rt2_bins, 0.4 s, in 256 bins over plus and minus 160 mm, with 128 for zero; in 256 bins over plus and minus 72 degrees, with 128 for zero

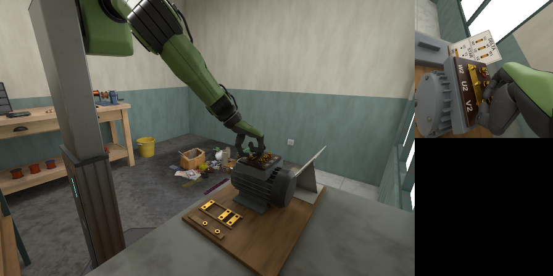R 262 -551 190, -11 -20 -97, 75 -66 5, 2, tips 18 34 105, 19 59 108, 6 44 71, -10 41 63. Base. Camera -271 -861 469, 68 66 -32, 70 -72 -1

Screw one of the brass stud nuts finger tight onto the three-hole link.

0 128 130 127 135 111 76 255 128 130 127 128 126 127 128 128 127 128 128 127 128 128 128
